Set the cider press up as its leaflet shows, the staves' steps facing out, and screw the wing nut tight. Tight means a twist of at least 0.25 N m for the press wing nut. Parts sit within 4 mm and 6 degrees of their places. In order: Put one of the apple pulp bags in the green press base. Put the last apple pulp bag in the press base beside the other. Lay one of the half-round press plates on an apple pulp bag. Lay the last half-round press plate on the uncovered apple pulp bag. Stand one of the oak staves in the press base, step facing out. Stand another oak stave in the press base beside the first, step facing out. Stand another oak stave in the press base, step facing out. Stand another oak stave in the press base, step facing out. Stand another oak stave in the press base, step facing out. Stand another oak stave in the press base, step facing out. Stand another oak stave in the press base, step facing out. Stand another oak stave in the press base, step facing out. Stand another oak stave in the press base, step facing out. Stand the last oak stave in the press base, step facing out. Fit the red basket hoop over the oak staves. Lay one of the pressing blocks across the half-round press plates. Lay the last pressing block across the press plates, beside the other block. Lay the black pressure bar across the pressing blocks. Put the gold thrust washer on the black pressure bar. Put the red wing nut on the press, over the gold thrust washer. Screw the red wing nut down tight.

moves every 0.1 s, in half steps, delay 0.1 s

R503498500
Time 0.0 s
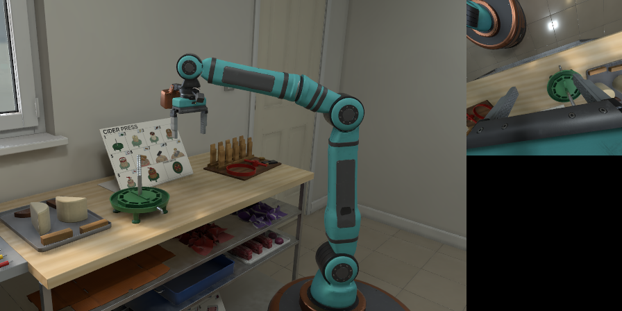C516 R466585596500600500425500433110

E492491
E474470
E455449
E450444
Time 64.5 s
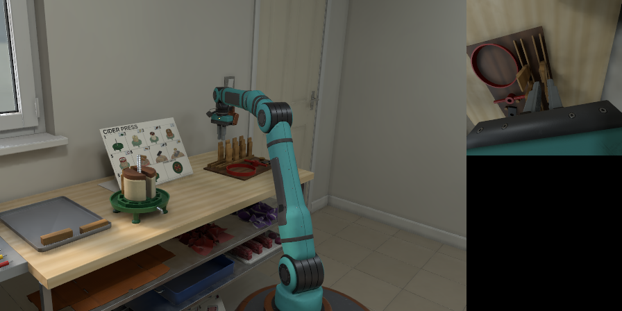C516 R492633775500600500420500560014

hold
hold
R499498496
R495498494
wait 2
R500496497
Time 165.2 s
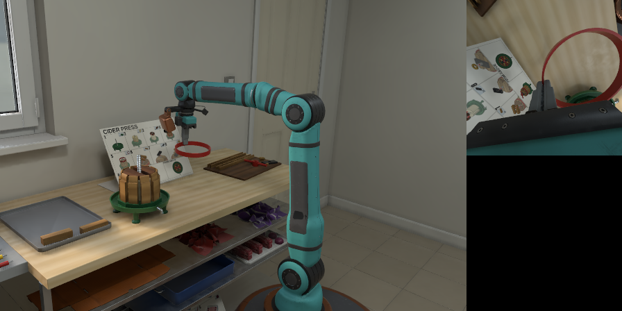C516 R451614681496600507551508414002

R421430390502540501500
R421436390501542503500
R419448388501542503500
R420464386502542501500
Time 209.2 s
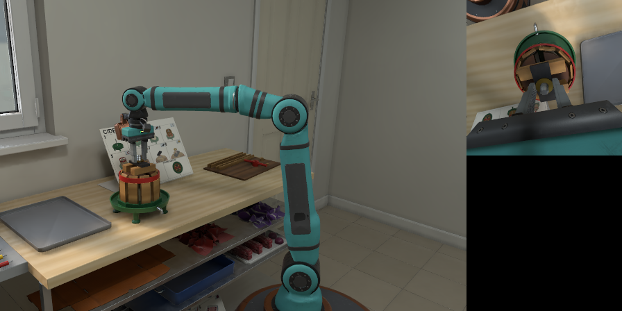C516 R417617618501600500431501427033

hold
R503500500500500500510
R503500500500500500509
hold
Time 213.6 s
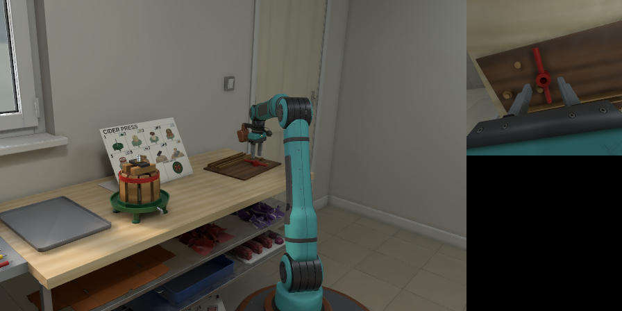C516 R539654770499600499440499420052

hold
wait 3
R496498495
hold
hold
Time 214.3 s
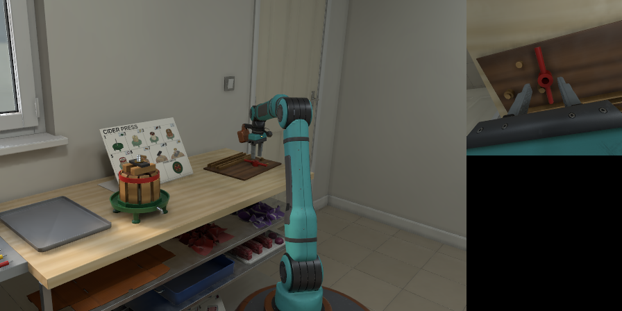C516 R539654771500600500440499420052

R500496497
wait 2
R499506498
R499518498502498499500
R499530498
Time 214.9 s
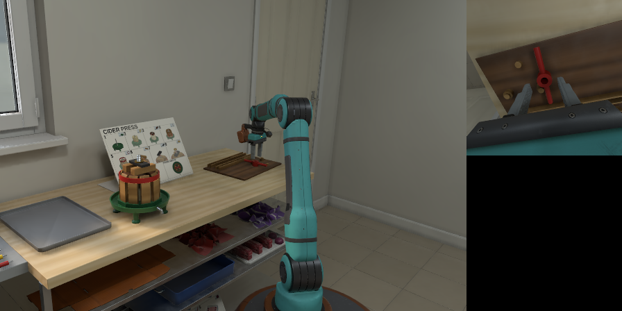C516 R539655771500600500440500420052

R498534497
R499534496
R500528497
R500516497
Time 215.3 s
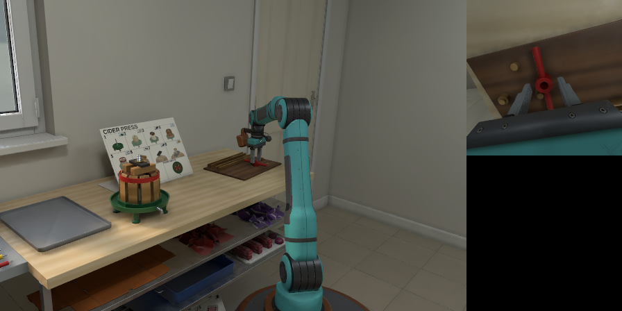C516 R538661771500600500440500420052

R499506498501500502460
R499500498501500502460
R500498497500500500460
R500498497500500500467
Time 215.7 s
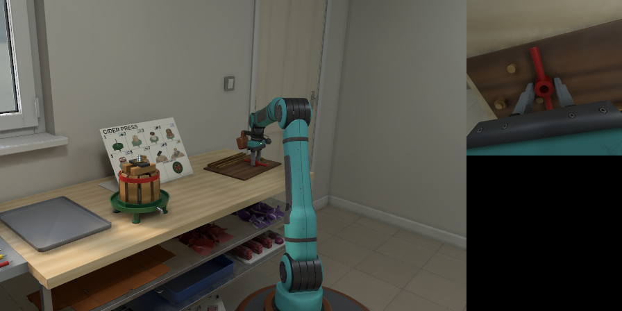C516 R538663771500600500440500420033

R500494497
R500482497
R499466496
R493456490500498500500
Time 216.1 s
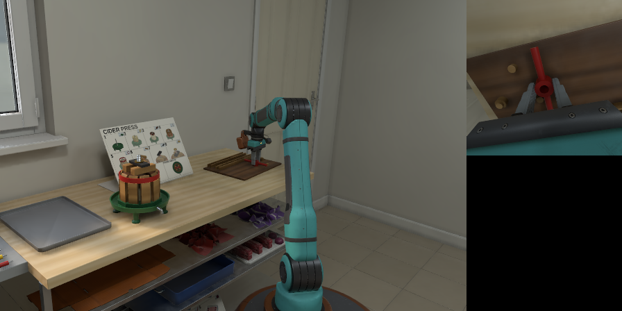C516 R538662771500600500441500420034

R485454479500494500500
R468452457500486500500
R449450433500478500500
R429448410500470500500
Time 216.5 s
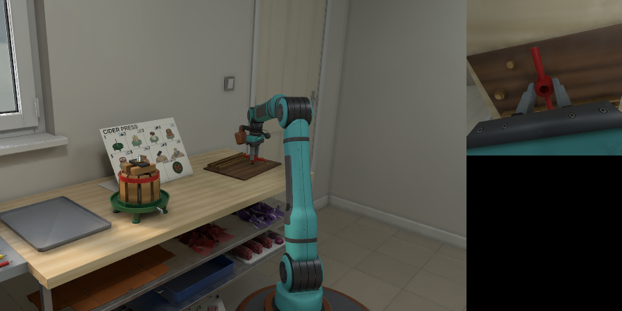C516 R533653764500600500447500415034

R418448396500464500500
R412450389500462500500
R411452385498462501500
R410454386498462501500
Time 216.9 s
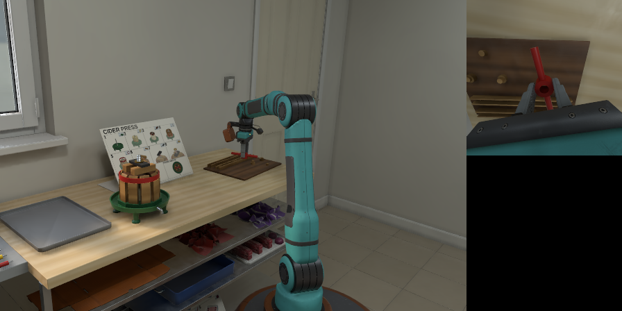C516 R520646747500600501465501406034

R411454387498462501500
R410454386499462502500
R411454386498462502500
R410454384500460502500
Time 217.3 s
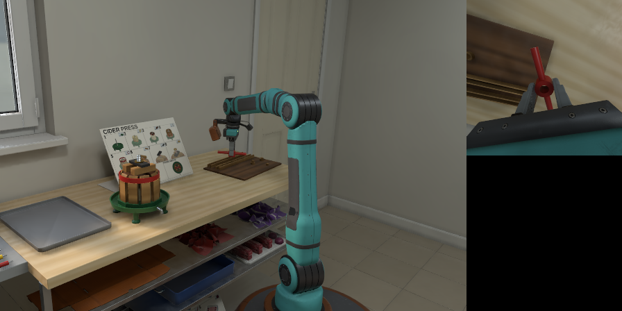C516 R504638727500600500488500401034

R410454385500460500500
R410454386500462500500
R411454386498462500500
R411454386498462502500
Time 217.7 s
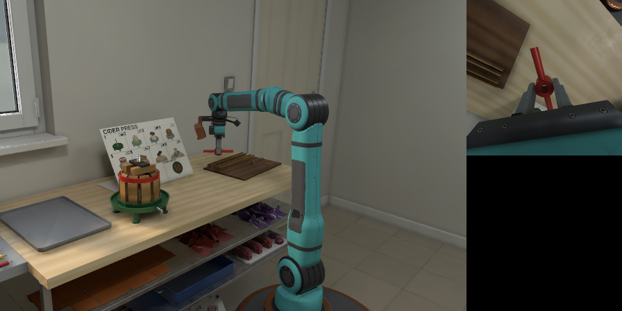C516 R487631706500600501513501401034

R411454386498460502500
R411454385498462502500
R411454386498462501500
R410454386499462502500
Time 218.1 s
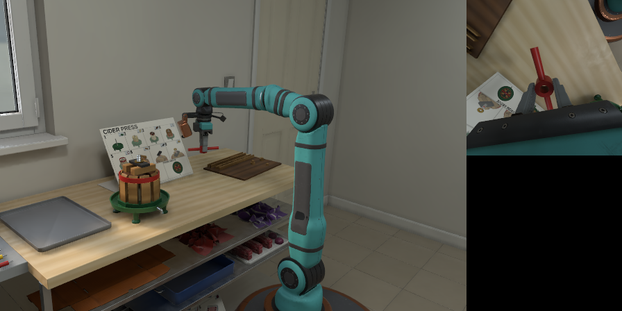C516 R471623686500600500537500407034

R410454387499460502500
R410454385499460502500
R411454387497462501500
R411456386497462501500
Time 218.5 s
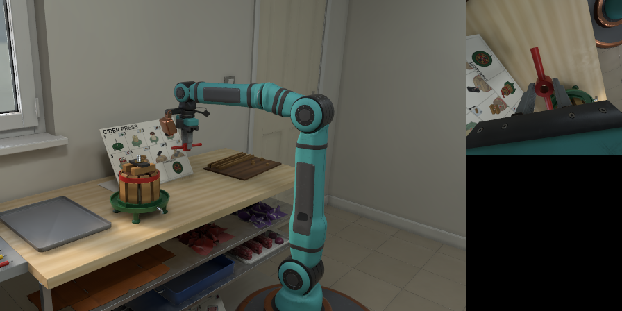C516 R455615665500600501559501419034

R410456387497462500500
R410456387499460502500
R410458386499460501500
R410462384499460501500
